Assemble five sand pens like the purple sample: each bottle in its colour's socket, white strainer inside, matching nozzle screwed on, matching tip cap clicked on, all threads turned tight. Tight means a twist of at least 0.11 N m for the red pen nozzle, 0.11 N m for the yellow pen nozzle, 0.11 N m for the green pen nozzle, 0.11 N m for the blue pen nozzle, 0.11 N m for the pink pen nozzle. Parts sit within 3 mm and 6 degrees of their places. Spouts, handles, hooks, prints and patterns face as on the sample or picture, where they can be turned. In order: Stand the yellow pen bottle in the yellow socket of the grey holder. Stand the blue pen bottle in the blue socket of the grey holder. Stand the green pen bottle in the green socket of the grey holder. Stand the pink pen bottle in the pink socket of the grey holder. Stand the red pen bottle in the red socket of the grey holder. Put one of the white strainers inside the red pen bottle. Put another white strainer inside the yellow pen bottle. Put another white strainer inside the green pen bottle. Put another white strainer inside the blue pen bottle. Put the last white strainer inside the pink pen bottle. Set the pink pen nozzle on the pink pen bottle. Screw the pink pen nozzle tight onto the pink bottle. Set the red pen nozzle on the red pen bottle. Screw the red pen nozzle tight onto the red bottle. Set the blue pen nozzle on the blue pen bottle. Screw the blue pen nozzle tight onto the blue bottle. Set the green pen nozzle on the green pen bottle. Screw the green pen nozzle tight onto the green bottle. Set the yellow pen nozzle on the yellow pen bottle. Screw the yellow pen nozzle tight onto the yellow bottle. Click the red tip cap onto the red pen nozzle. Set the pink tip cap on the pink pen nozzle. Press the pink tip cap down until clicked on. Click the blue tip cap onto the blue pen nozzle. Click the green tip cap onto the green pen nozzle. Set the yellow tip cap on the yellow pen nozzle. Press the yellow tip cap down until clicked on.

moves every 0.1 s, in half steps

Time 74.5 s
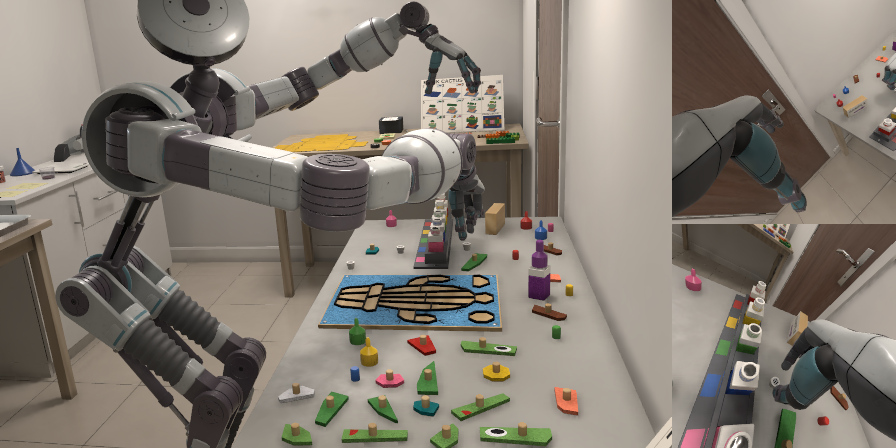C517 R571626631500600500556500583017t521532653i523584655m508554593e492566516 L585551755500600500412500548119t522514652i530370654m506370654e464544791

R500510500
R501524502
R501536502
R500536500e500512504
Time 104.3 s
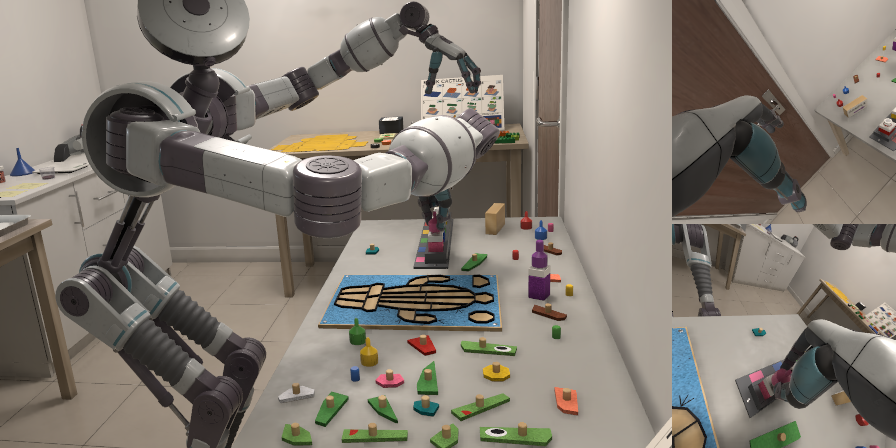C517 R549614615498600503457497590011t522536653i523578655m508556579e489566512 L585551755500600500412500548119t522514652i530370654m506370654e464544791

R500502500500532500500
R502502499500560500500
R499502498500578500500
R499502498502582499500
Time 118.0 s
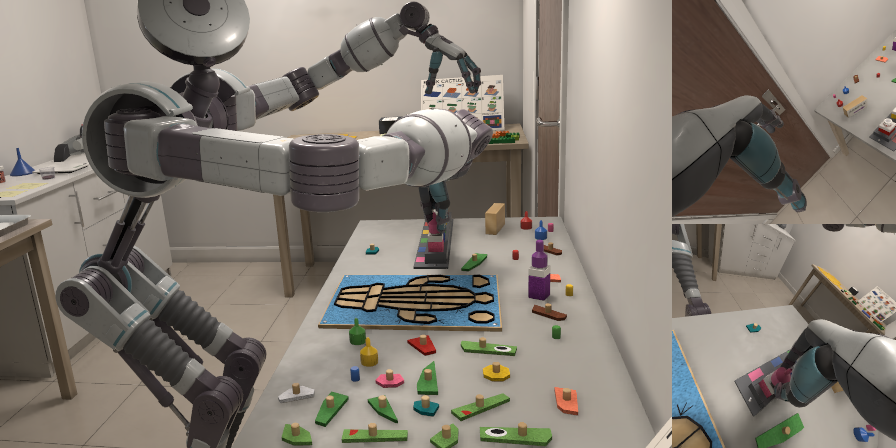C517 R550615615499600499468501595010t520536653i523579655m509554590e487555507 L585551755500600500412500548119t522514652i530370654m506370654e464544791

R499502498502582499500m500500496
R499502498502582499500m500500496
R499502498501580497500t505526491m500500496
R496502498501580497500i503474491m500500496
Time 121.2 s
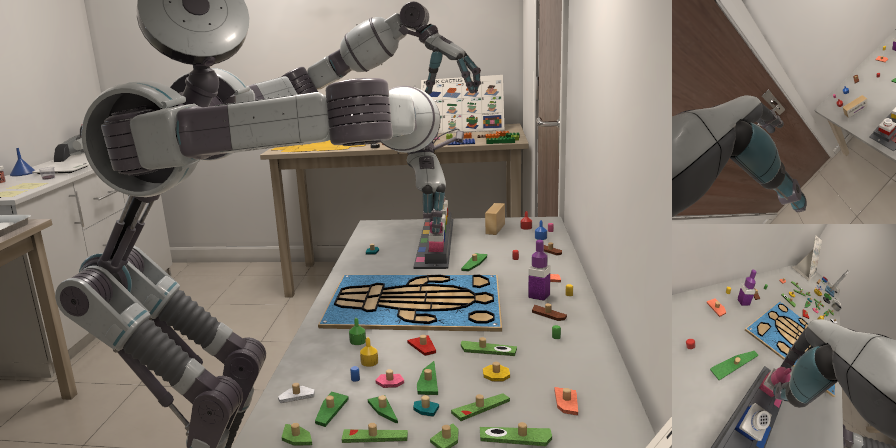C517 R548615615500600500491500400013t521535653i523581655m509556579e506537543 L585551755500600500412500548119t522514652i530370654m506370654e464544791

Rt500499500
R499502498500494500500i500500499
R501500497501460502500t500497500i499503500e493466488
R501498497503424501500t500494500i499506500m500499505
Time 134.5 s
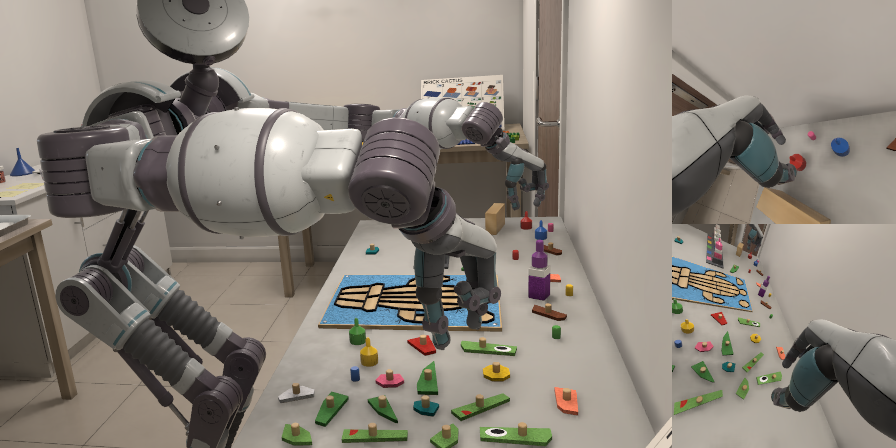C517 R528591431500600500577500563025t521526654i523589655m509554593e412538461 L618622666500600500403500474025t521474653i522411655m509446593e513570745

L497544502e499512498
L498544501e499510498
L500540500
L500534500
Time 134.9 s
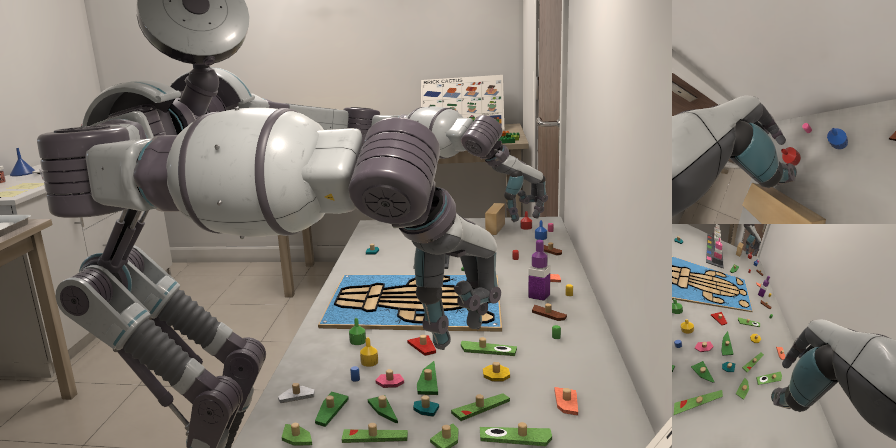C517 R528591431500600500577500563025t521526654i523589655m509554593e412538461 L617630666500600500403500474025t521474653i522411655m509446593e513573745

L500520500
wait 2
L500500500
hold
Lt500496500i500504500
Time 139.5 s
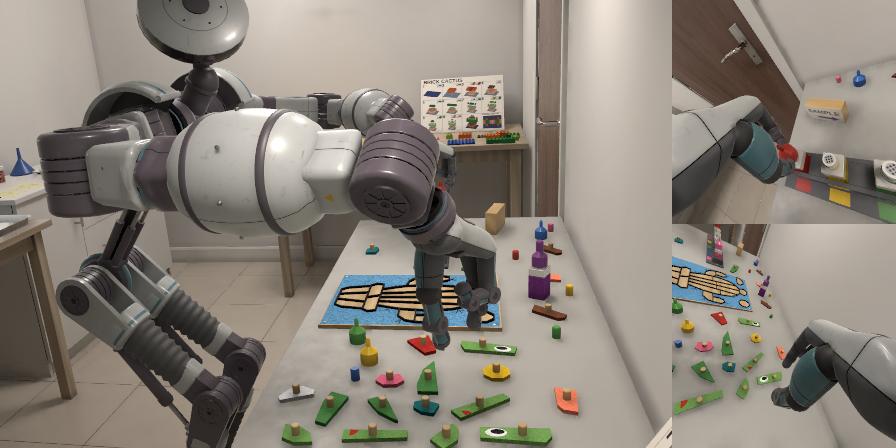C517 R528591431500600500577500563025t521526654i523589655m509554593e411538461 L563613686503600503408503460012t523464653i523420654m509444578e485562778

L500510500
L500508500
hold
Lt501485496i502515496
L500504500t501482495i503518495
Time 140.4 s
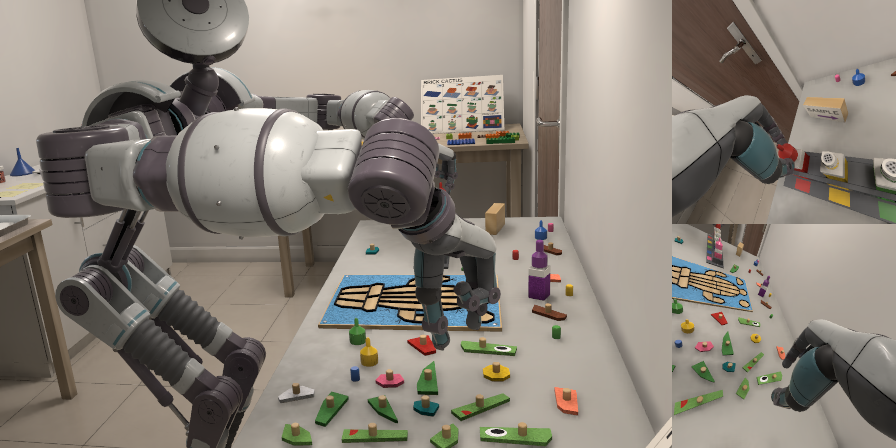C517 R528591431500600500577500563025t521526654i523589655m509554593e411538461 L563614686503600503407504464011t521464653i523421654m509444578e484562778

L501502502500576500500
L501502502500582500500
L503502501498584501500
L502502499498584501500
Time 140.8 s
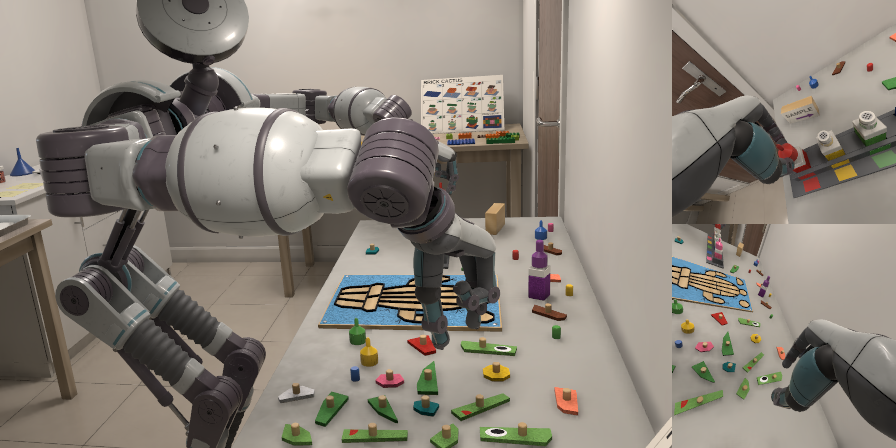C517 R528591431500600500577500563025t521526654i523589655m509554593e411538461 L563614686503600502401503517010t522463652i523421654m509444578e472558786

L503502501497584499500
L502502499497584499500
L503502501498584501500
L503502501498584501500
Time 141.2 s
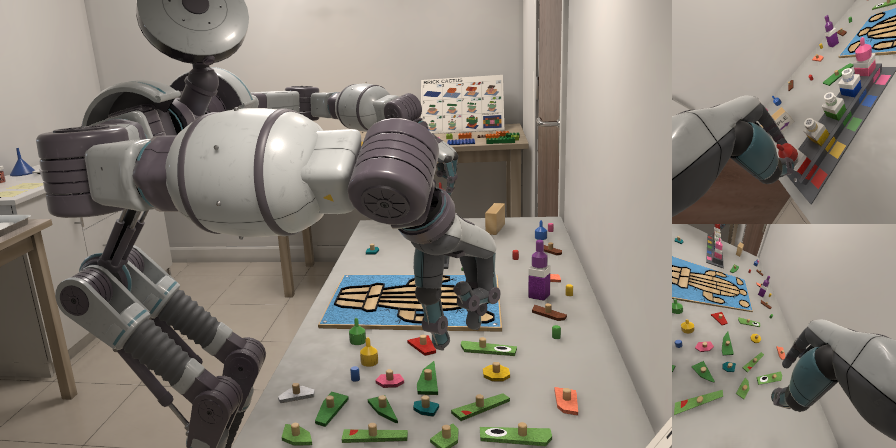C517 R528591431500600500577500563025t521526654i523589655m509554593e411538461 L564614686504600500426503568010t522463652i523421654m509444578e468556789

L503502501498584501500
L502500499498584501500
L502502496499584503500
L502502496499584503500
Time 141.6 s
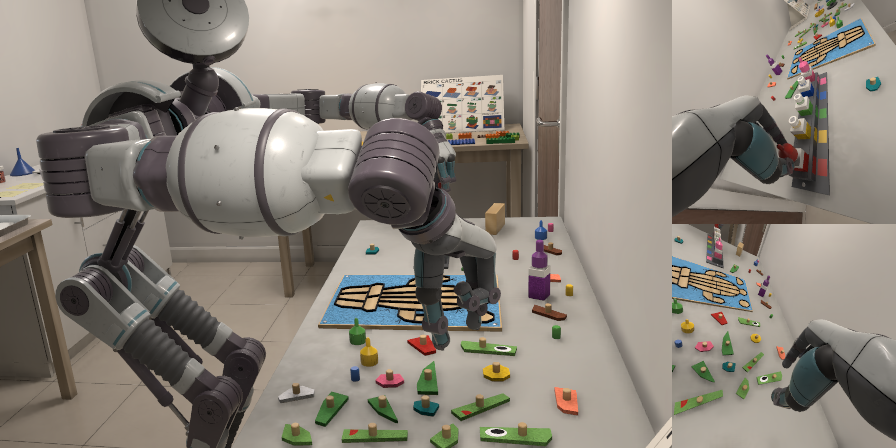C517 R528591431500600500577500563025t521526654i523589655m509554593e411538461 L564614686504600498468503595010t522463653i523421654m509444578e474560785

L502502496499584503500
L501502497501584502500
L501502497501582502500
L500502496503582501500
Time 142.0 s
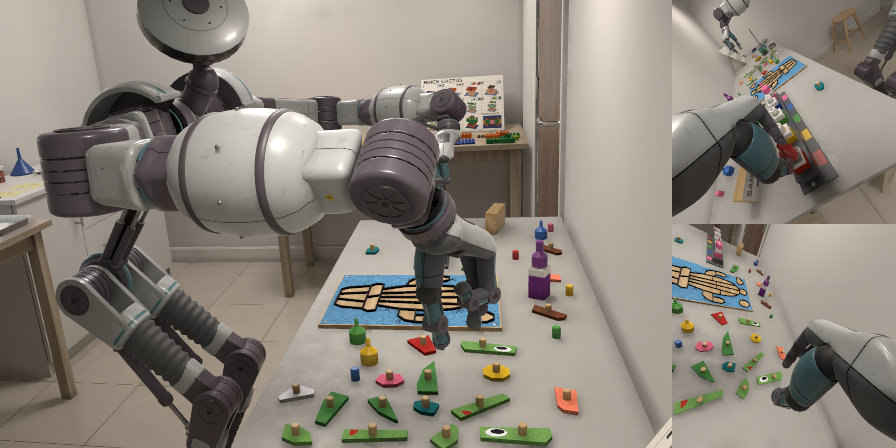C517 R528591431500600500577500563025t521526654i523589655m509554593e411538461 L564614685501600495532504595010t522463652i523421654m509444578e486566776

L500504496503584501500
L499502498503584501500
L499502498504584502500
L499502498504582502500
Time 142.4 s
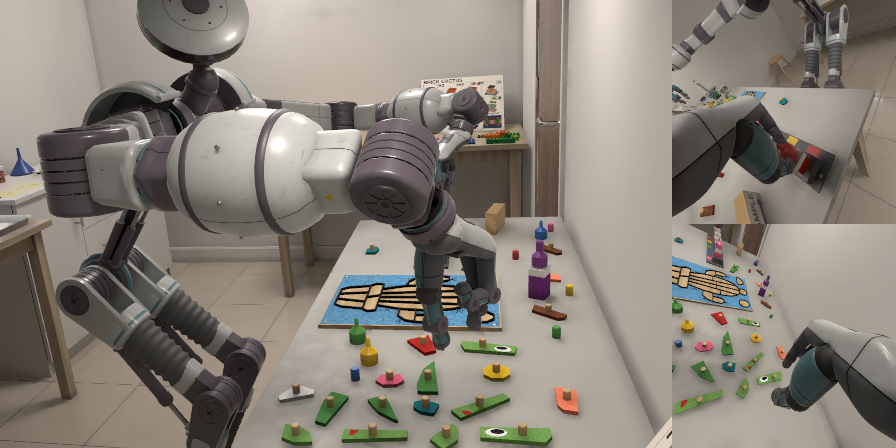C517 R528591431500600500577500563025t521526654i523589655m509554593e411538461 L564614685499600495573504568010t522463652i523421654m509444578e499570763

L500504496504582500500
L498502497504582500500
L498502497504582500500
L499502498504582500500
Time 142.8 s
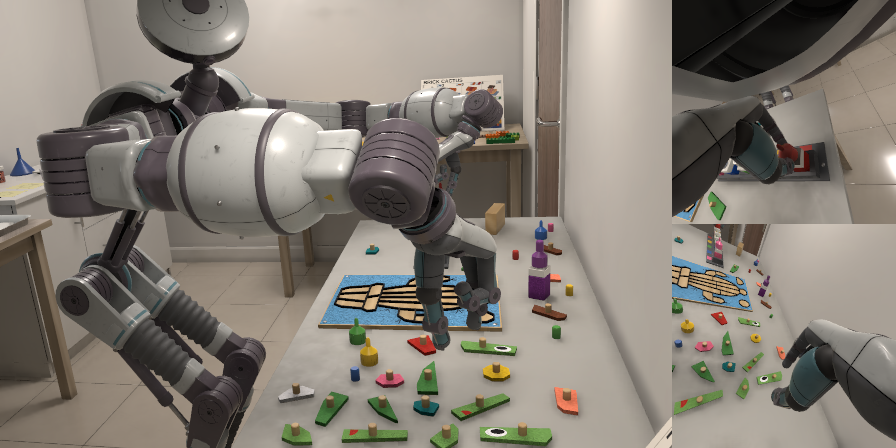C517 R528591431500600500577500563025t521526654i523589655m509554593e411538461 L563614684497600497599504511010t522463653i523421654m509444578e509565753

L498500501503582501500
L498500501503582501500
L498500501502582499500
L498500501502570499500
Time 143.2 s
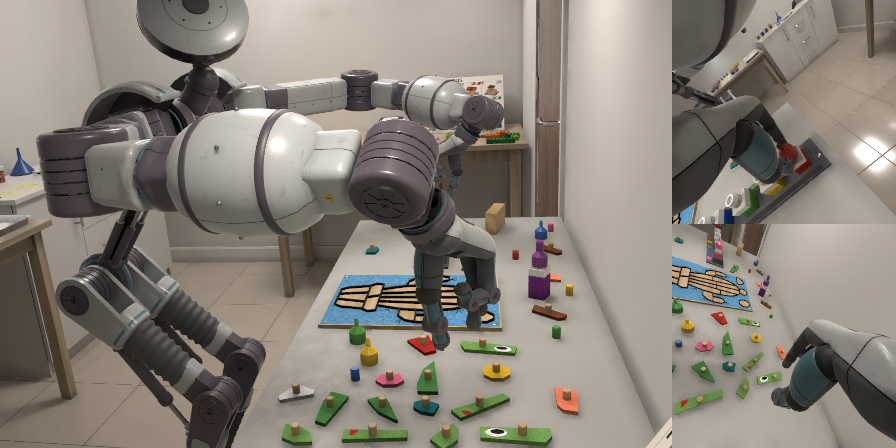C517 R528591431500600500577500563025t521526654i523589655m509554593e411538461 L563614684496600499590504456010t522463652i523421654m509444578e514544747

L498500501502542499500
hold
Lt504474491i505526490
Lt503480495i503520494
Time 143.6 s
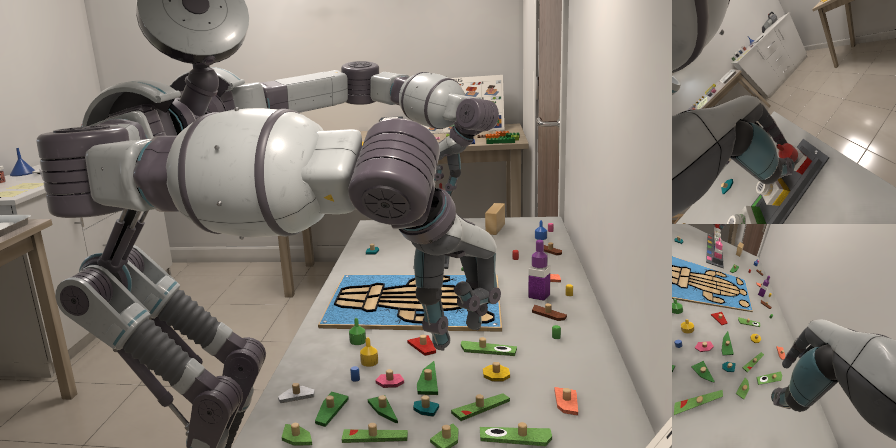C517 R528591431500600500577500563025t521526654i523589655m509554593e411538461 L563614684496600500580504440010t522463653i523421654m509444578e515540746

Lt502487497i502513496m500500499e501484497
L500500500500502500500t501495499i501506499
L500500500500504500500t500499500i500500499m500500501e501476494
Lt500500499i500499500m500500501
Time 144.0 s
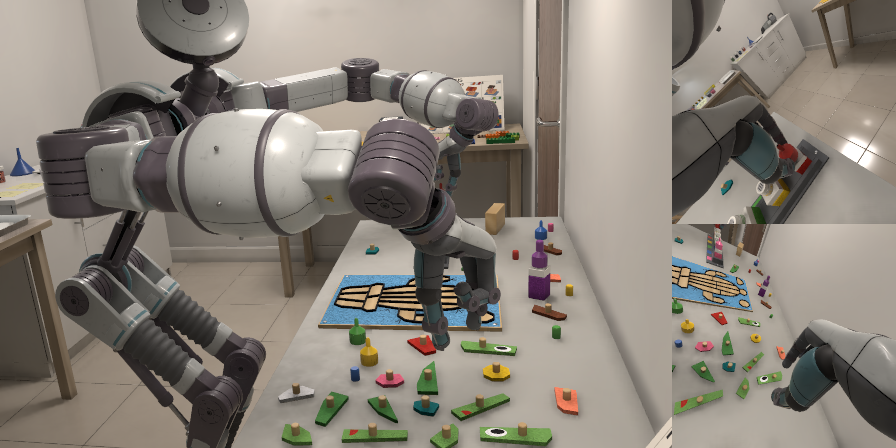C517 R528591431500600500577500563025t521526654i523589655m509554593e411538461 L563614684496600501579504439013t522465653i523420655m509444578e515537745

hold
Lt500500499i499500500
L500498500500498500500t500501500i500499500
L501500502501466497500t500504500i500496500
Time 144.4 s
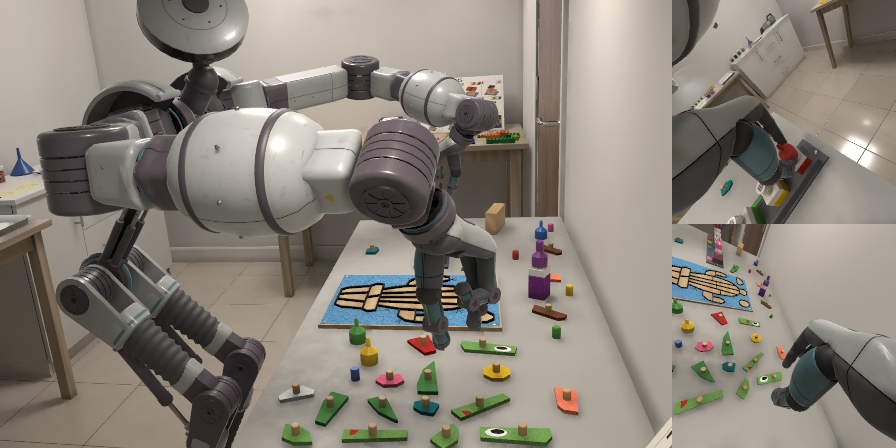C517 R528591431500600500577500563025t521526654i523589655m509554593e411538461 L563614684496600501579504439015t522466652i523418655m509444578e515536745

L502500503500422496500e489512521
L503500505501394494500m500501502
L503498505501388494500m500501507e466512551
L502496503500390496500t500500501m500502509e460508557
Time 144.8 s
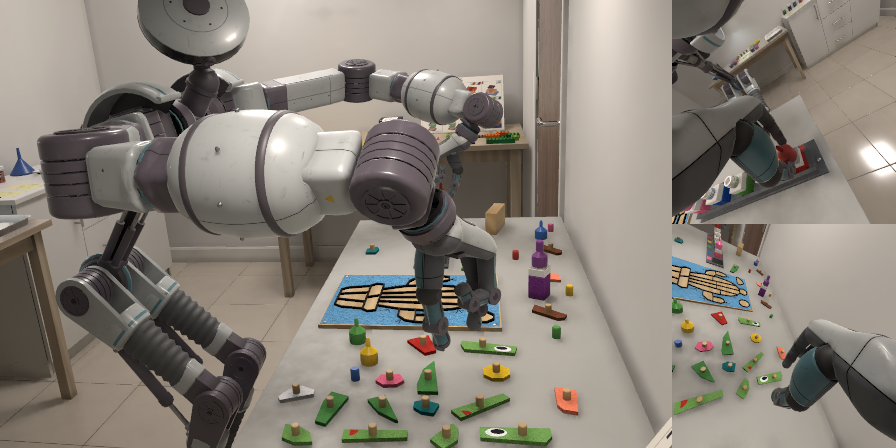C517 R528592431500600500577500563025t521526654i523589655m509554593e411538461 L563614685499600501599501487019t522470652i523415655m509445580e512538751

L501498502498390497500i500499500m500501509
L501500502497390499500i499499500m500500507e440510574
L499502503496388500500m500500503
L501498502496388500500m500500503e422504583
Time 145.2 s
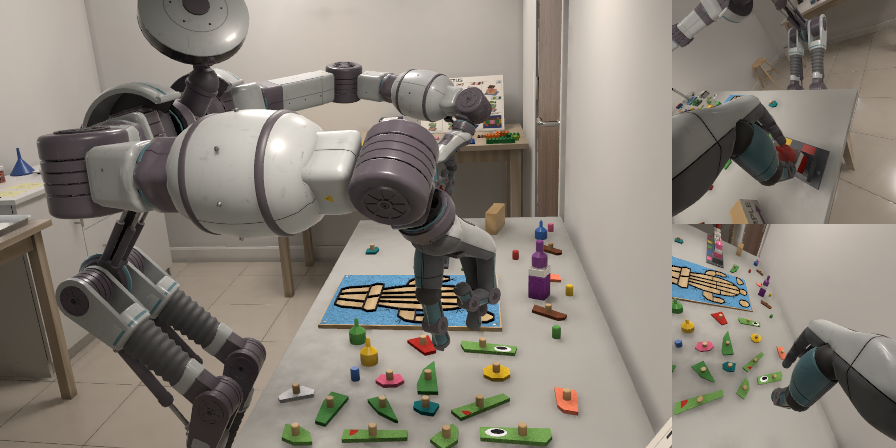C517 R528591431500600500577500563025t521526654i523589655m509554593e411539461 L564614685500600502581499558019t522470653i523414655m509446590e501540764

Re501492502 L499498503496390498500t500501500m500500502
L499498503496392498500
L501496502496394498500
L498502501496402498500
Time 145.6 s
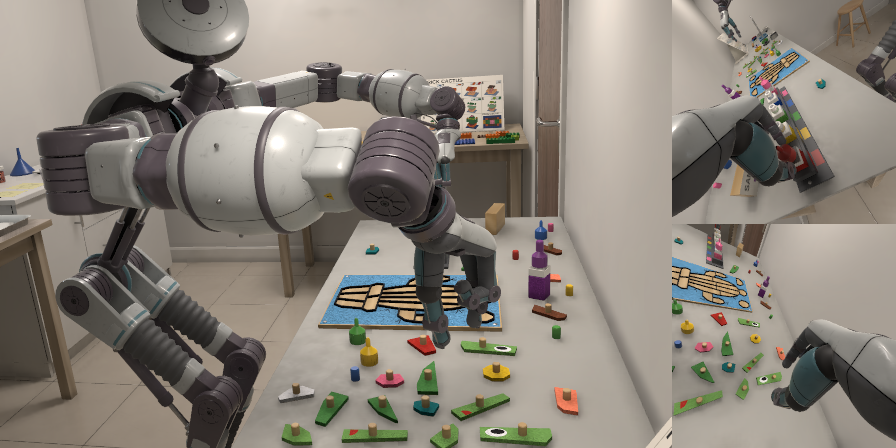C517 R528591431500600500577500563025t521526654i523589655m509554593e411538461 L564614686500600502511498599020t522471653i522414655m509446592e485540778

L500500500496414498500
Re501500502 L500500500496422498500e443496537
L500498500496426498500
L497498499498430497500
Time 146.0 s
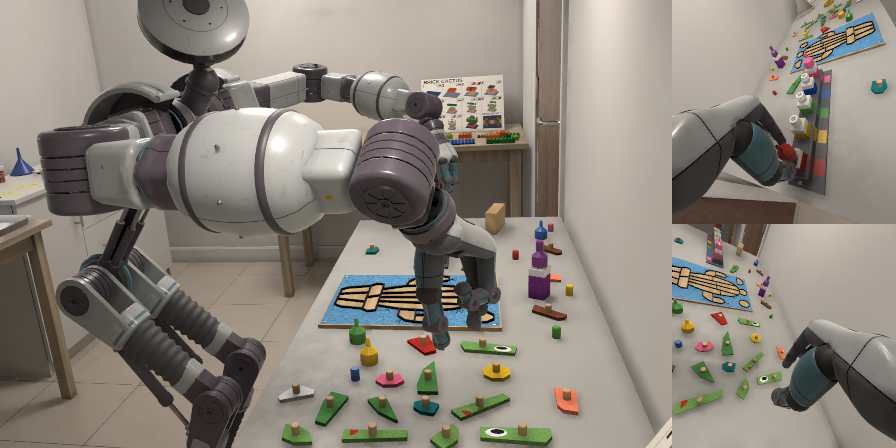C517 R528591431500600500577500563025t521526654i523589655m509554593e411538461 L564614686499600501456499590020t522471653i522414655m509446592e474539786

L497498499499432498500
L499500498499434498500e482494509
L500500500501434497500
L500500500501434497500
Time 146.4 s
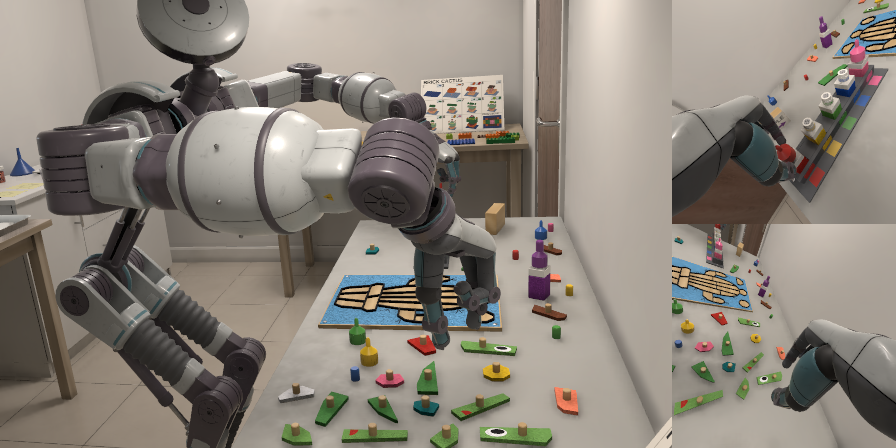C517 R528591431500600500577500563025t521526654i523589655m509554593e411537461 L564614686499600500421499561020t522471653i522414655m509446592e471539788

L500500500501432497500e510494494
L500500500499426498500
L499498498501422497500
L499500498502414499500e557482463
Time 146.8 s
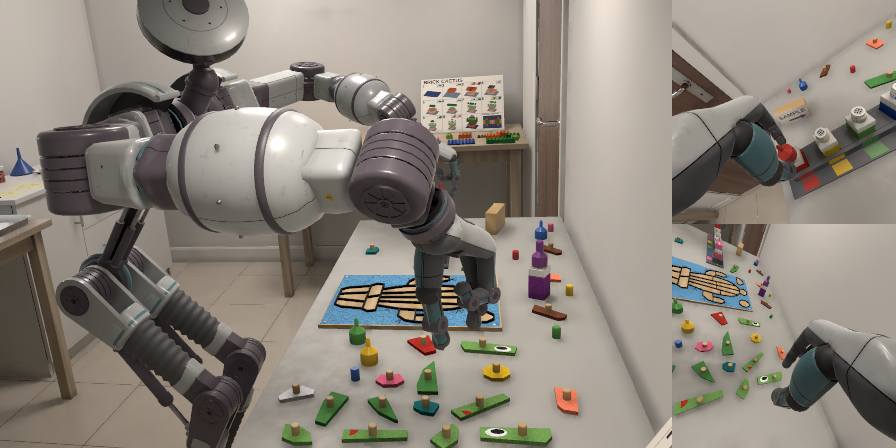C517 R528591431500600500577500563025t521526654i523589655m509554593e411537461 L563614686500600499401500515020t522471653i522414655m509446592e474538786

L499500498502406499500
L501498497502398499500
L499502498503392501500e597478421
L499500498503390501500
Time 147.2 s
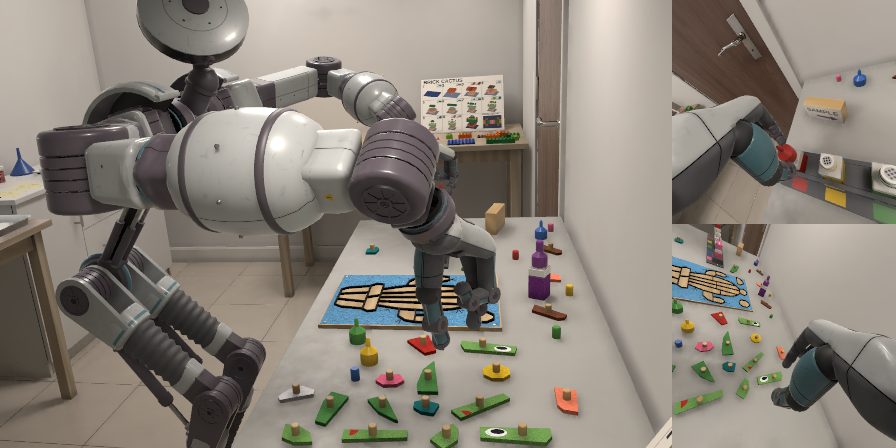C517 R528591431500600500577500563025t521526654i523589655m509554593e411537461 L563614686500600498414499449020t522471653i522414655m509446593e490534774

Re501498502 L501500497503390501500e593484407
L498500497503410501500
L501498497506450501500
L500498500504482502500
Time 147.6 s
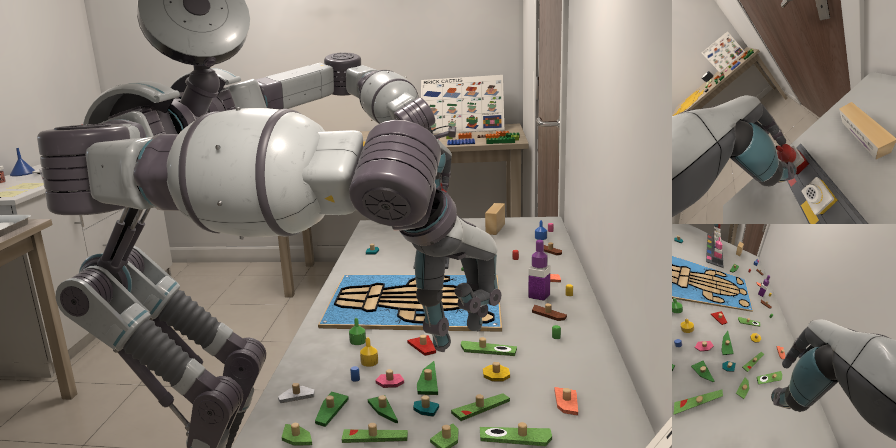C517 R528592431500600500577500563025t521526654i523589655m509554593e411537461 L563614685501600499457500410020t522471653i522414655m509446593e503533761

hold
L498500501
Lt500498500i500501500
L499500498500504500500t500494500i501504500
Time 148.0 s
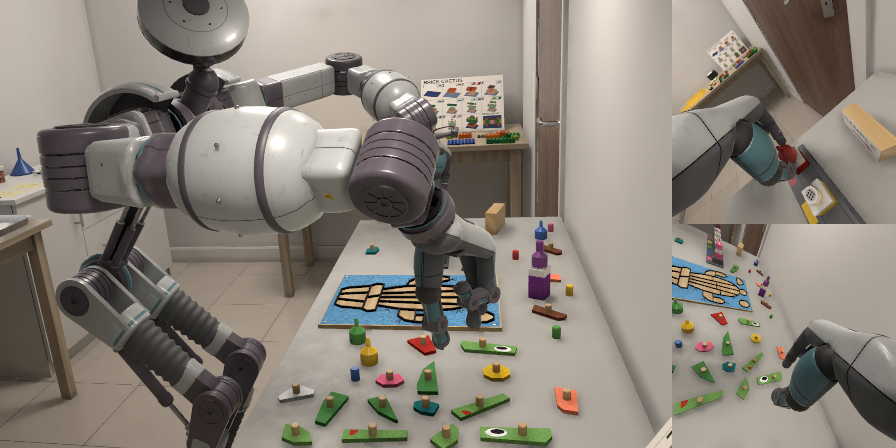C517 R528591431500600500577500563025t521526654i523589655m509554593e411537461 L563614686500600500458500409020t522470653i522414655m509446593e504533761

hold
L500500500500504500500t499495500i500504500
L500500500500506500500t500496500i500504500
L500500500500528500500t500501500i500504500
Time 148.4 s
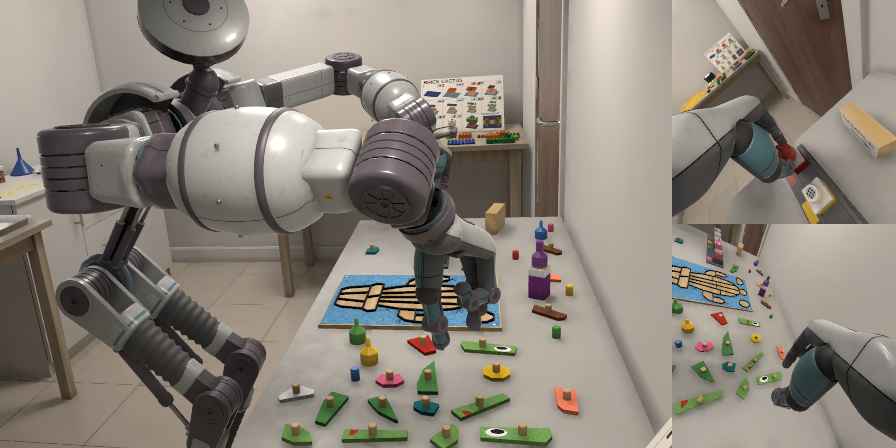C517 R528591431500600500577500563025t521526654i523589655m509554593e411537461 L563614685500600500455500411013t521465654i523418655m509446593e503533761

L501502502500558500500t500491498i501509498m500500499
L499502503500576500500t502479494i503519494m500500496
L499502503500582500500t503469489i505528489
L500502500500582500500i505527490m500500496
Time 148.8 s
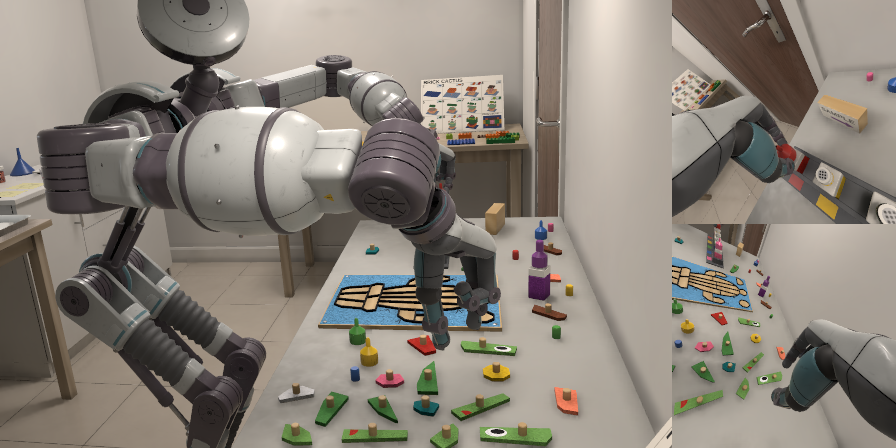C517 R528591431500600500577500563025t521526654i523589655m509554593e411537461 L563614685500600501421500439010t522463653i523420654m509446589e494535771

L500502500499582498500t503470489i505528490m500500496
L500502500497582499500m500500496
L499502503497582499500m500500496
L501504502498582501500
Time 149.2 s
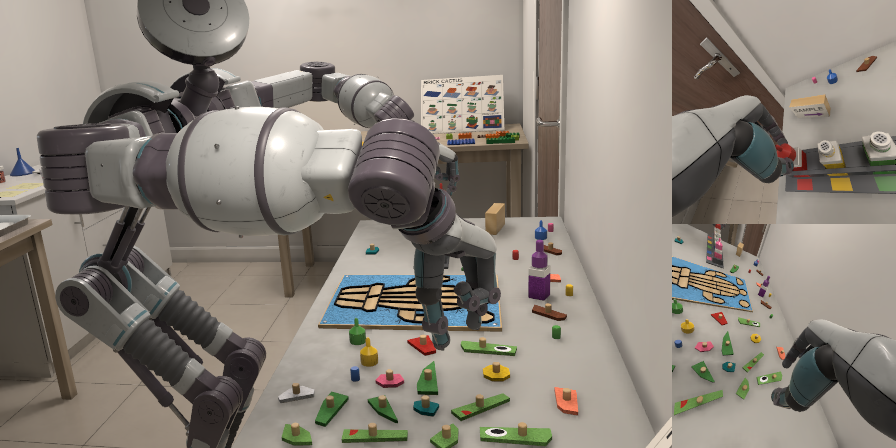C517 R528591431500600500577500563025t521526654i523589655m509554593e411537461 L563614685500600502400500491009t520462653i524420655m509446585e480539782

L500502500498582501500t505471490m500500496
L500502500497582502500
L500502500497582502500
L501504502498582501500m500499498
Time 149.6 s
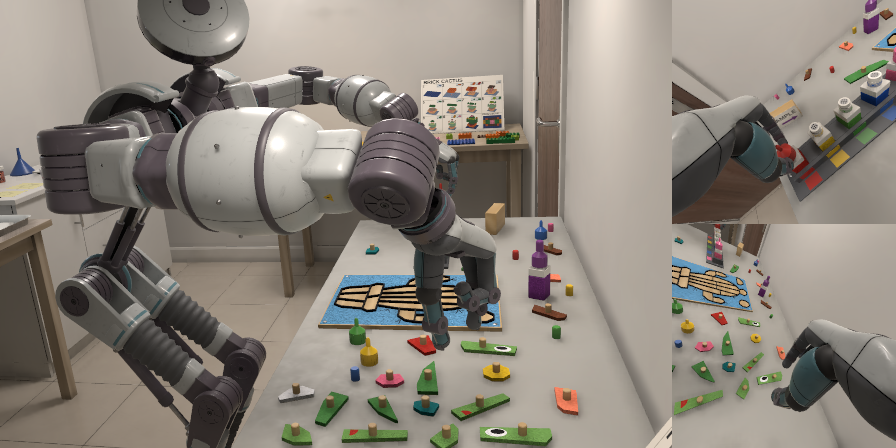C517 R528591431500600500577500563025t521526654i523589655m509554593e411537461 L563614685500600502408500540009t521462653i524420655m509446581e471542788

L501504502498582501500
L501504502498582501500
L502502499498582504500
L502502499499582503500
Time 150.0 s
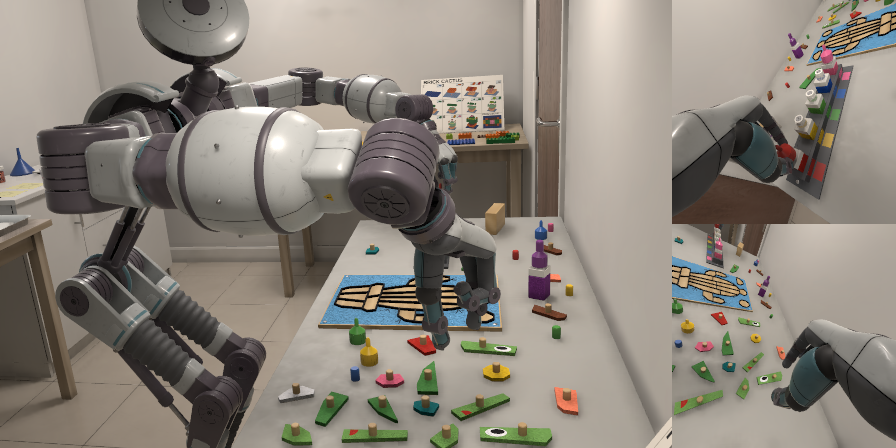C517 R528591431500600500577500563025t521526654i523589655m509554593e411537461 L564615686501600501450500586010t521462653i524420655m509445579e472542787

L501504497499582503500
L499504498499582503500
L499504498500582504500
L501502497502582503500
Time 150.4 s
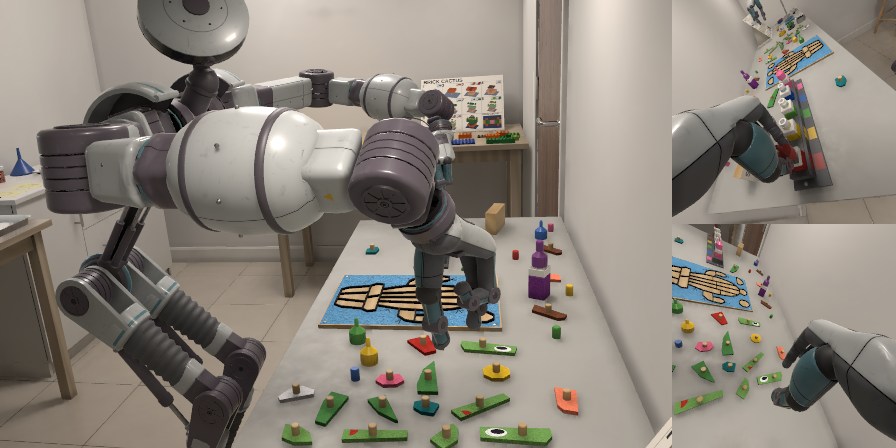C517 R528591431500600500577500563025t521526654i523589655m509554593e411537461 L564615686501600500504500600010t521462653i524420655m509445579e482544781

L501502497502582503500t506471490m500499499
L499504498501582502500
L499504498503582501500
L499504498504582502500
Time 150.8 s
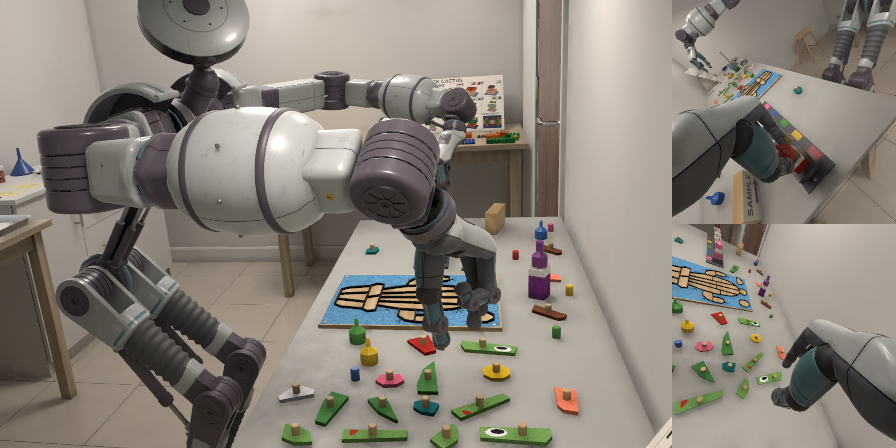C517 R528591431500600500577500563025t521526654i523589655m509554593e411537461 L564615685502600499557500582010t522463653i524420655m509444579e494546771

L499504498504582502500
L499502498504582502500
L499502498504582502500
L499504498506582501500
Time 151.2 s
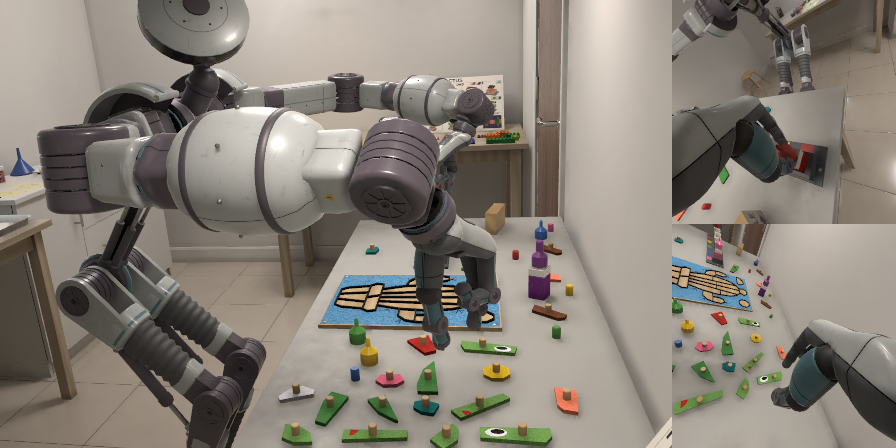C517 R528591431500600500577500563025t521526654i523589655m509554593e411537461 L563615685501600499592500539010t522463653i524420655m509444579e505548760

L500504500504580500500
L500502500503582501500
L498502501503582501500
L498502501504582500500
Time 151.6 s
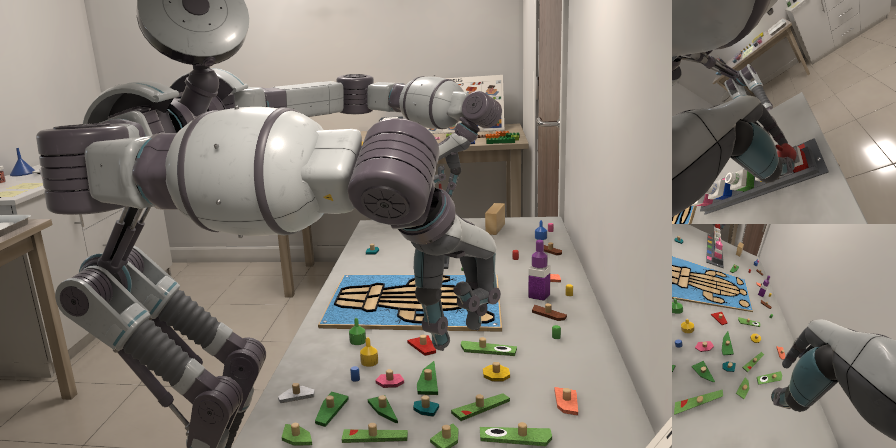C517 R528591431500600500577500563025t521526654i523589655m509554593e411537461 L563615685500600499599500484010t522463653i524420655m509444579e511549752

L500502500504582500500
L500502500504580500500
L500502500503556501500
L498502501
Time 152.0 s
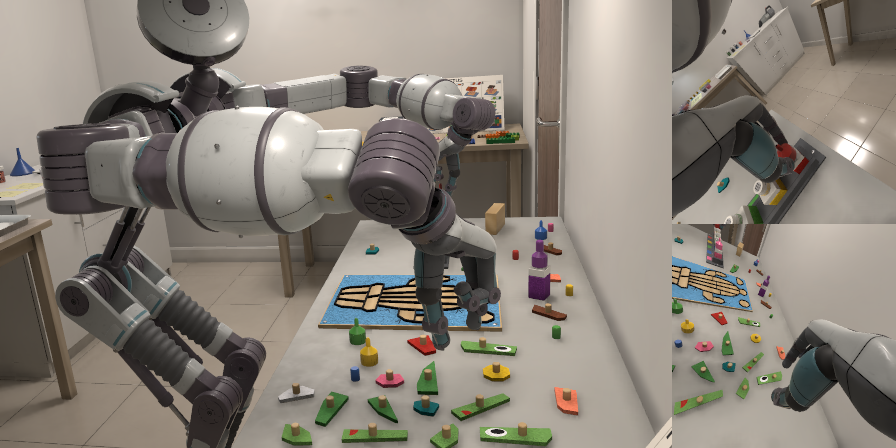C517 R528591431500600500577500563025t521526654i523589655m509554593e411537461 L563615685500600500578500438010t522463653i524420655m509444579e514542748

L500502500502506499500
hold
L500502500
L500502500500498500500e501486497
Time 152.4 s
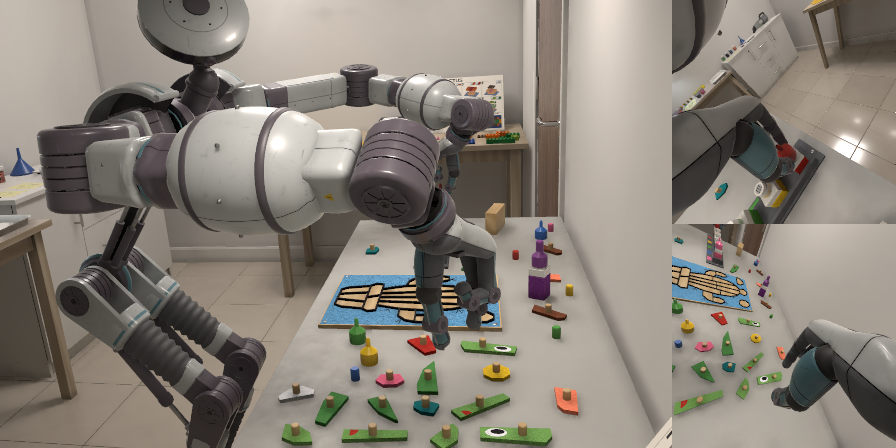C517 R528591431500600500577500563025t521526654i523589655m509554593e411537461 L563615685500600500577500436010t522463653i524420655m509444579e514542748

Re502504499 Lt504482495i502517495e501486497
L500502500500502500500t500497499i500503499e501484497
L500502500500504500500t500501500i500499500e501486497
hold
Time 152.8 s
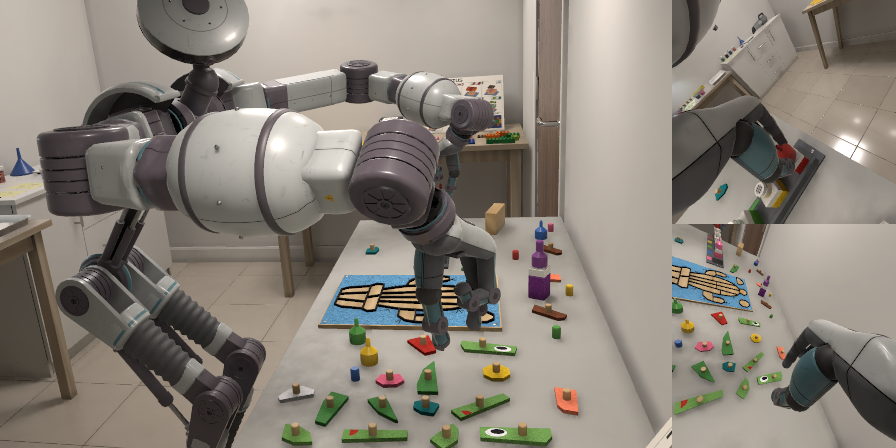C517 R528591431500600500577500563025t521526654i523589655m509554593e411538461 L563615685500600500576500435013t522465653i524419655m509444579e514538747

Lt500500499i500499500
Lt500500499
L500500500500484500500t500503500i500496500e498488501
Re500506500 L498500501500444500500t500506501i499494500m500501506e497470499
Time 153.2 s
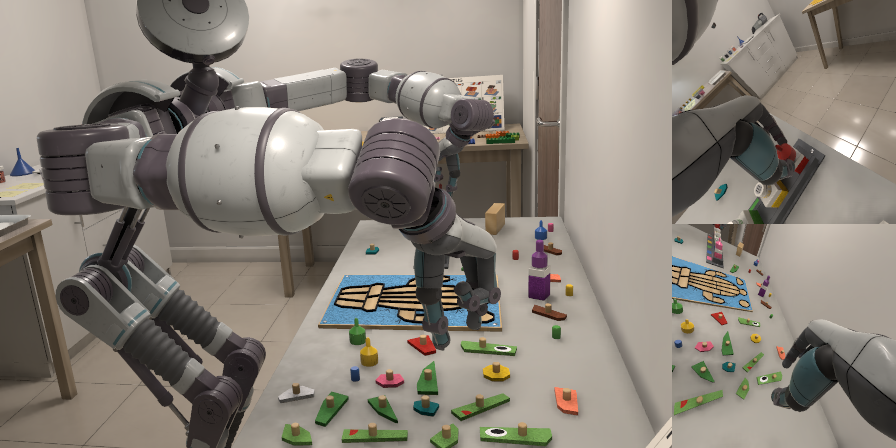C517 R528591431500600500577500563025t521526654i523589655m509554593e411537461 L563615685500600500578500437015t522466653i524417655m509444579e514537747

L500498500498408501500t500506501i499495500m500500507e492476510
L503496501497392499500t500503500i499499500m500500507
L502498503498390501500m500500507e470516547
L502498503498390501500t500499500m500501506
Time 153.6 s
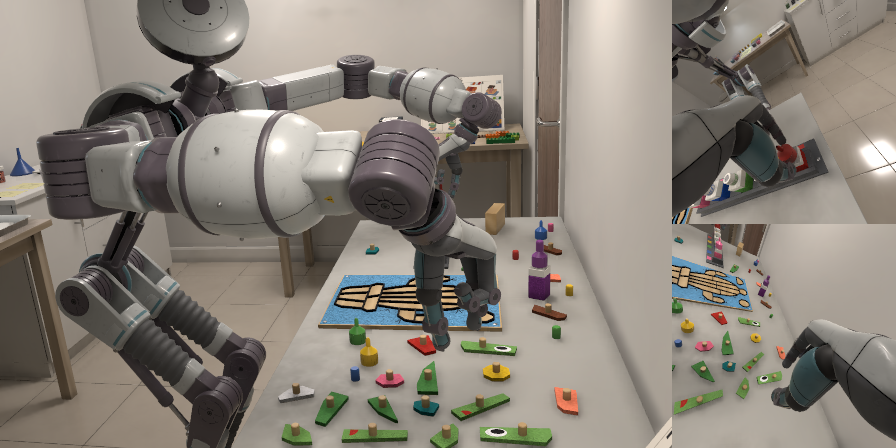C517 R528591431500600500577500563025t521526654i523589655m509554593e411538461 L563615685501600501600499499022t522471653i523413655m509445587e511536751

L501498502497392499500m499501506
L500498500497392499500m499500502
L499498503497392499500m500500502e430514581
L502500503496392500500m500500501e424504579
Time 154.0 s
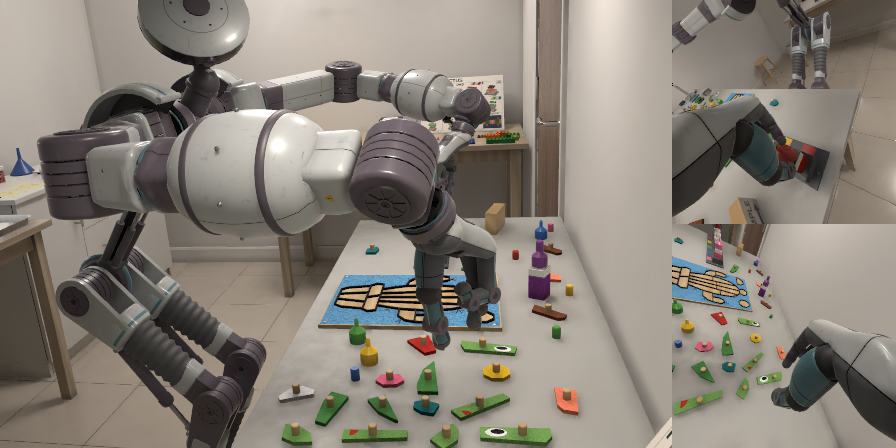C517 R528591431500600500577500563025t521526654i523589655m509554593e411539461 L563615685500600502574499567021t522470653i523413655m508445592e501539765

L501498502496392498500
L499500503496390498500
L498498501496394498500e413502572
L498498501496404498500
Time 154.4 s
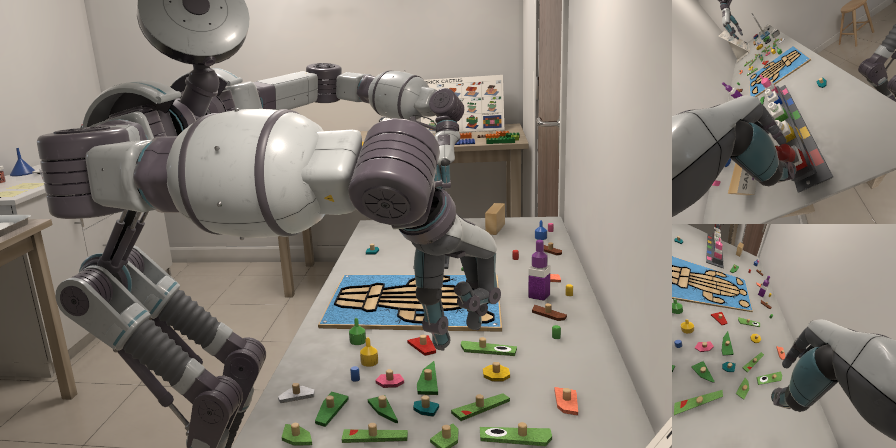C517 R528591431500600500577500563025t521526654i523589655m509554593e411538461 L564615686499600502509498600020t522470653i523413655m508446593e485540779

L500496500496414498500
L500500500496422498500
Re501500502 L500498500496428498500e456496527
L500498500498432497500
